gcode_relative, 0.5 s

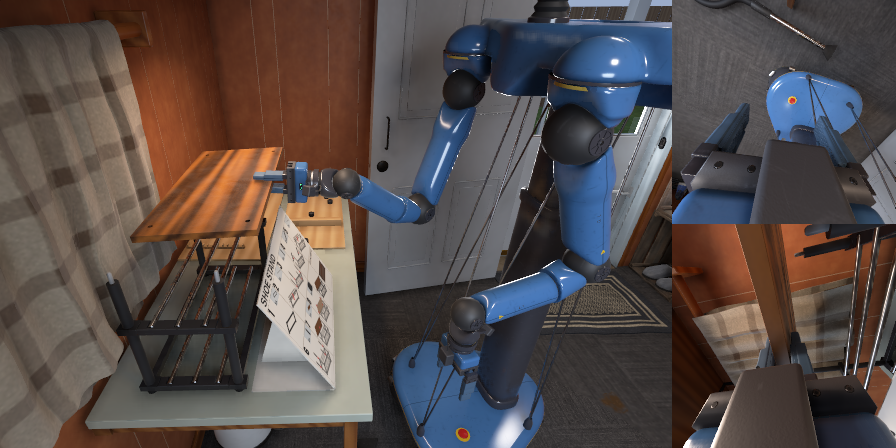R 672 -100 1162, 98 -18 3, 3 0 -100, 21. L 233 231 712, 0 0 -100, 10 -100 0, 94. Base. Camera 651 804 1549, -17 -85 -50, -98 19 -1

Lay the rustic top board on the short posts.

T1 G91 G1 X41.2 Y82.5 Z-3.9 A0.0 B0.0 C0.0 S0.0
